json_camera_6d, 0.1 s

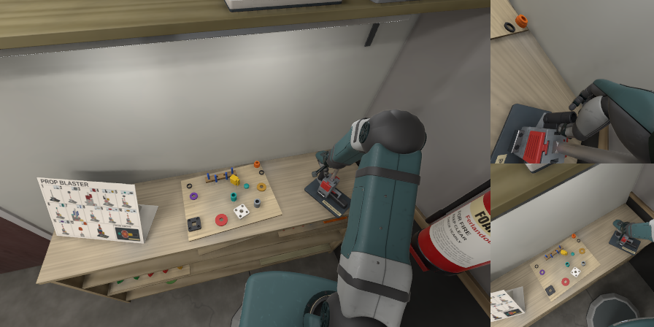R 357 26 974, 32 59 74, -15 -74 66, 20, tips 15 22 124, 15 71 125, 6 43 73. Base. Head 11 51. Camera 927, 0 -63 -78
{"arm": {"position": [0.357, 0.026, 0.974], "rotation": [-0.934, 0.326, 0.146, -0.155, -0.737, 0.658], "gripper": 0.020, "thumb": [0.015, 0.022, 0.124], "index": [0.015, 0.071, 0.125], "middle": [0.006, 0.043, 0.073]}, "base": [0.000, 0.000, 0.000], "head": [0.189, 0.895]}

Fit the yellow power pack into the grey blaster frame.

{"arm": {"position": [0.347, 0.020, 0.967], "rotation": [-0.931, 0.339, 0.136, -0.172, -0.735, 0.656], "gripper": 0.020, "thumb": [0.015, 0.022, 0.124], "index": [0.015, 0.072, 0.125], "middle": [0.007, 0.043, 0.074]}, "base": [0.000, 0.000, 0.000], "head": [0.189, 0.895]}
